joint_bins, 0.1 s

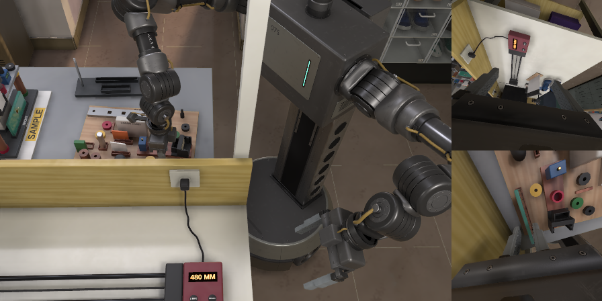R joints 108 9 -124 101 -57 13 43, 509 -101 133, 0 0 -100, -69 -73 1, 25. L joints 148 75 -123 108 -72 21 95, 498 455 383, 47 -33 -82, 57 82 0, 110. Torso joints 746. Base. Camera 867 605 1226, -38 -44 -81, -79 61 4

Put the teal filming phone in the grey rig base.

127 128 128 127 128 128 128 58 128 128 128 128 128 128 128 255 128 128 128 128
